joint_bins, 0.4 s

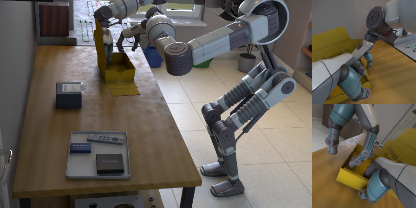R joints 110 50 -88 86 118 -59 -63, 767 -188 799, 0 6 -100, 4 100 6, 25, tips 21 35 153, 30 81 154, 6 81 155. L joints 104 18 -82 115 35 -90 99, 657 -180 864, 3 -26 -97, -100 -6 -2, 42, tips 21 -27 153, 30 -89 155, 6 -89 155. Torso joints 355. Base. Camera 1028 1817 1633, -24 -85 -48, -97 22 9

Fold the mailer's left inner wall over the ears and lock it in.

128 129 128 130 127 128 129 55 128 128 128 128 128 128 128 128 128 128 128 128 128 128 128 128 92 128 128 128 128 128 128 128 128 128 128 128 128 128
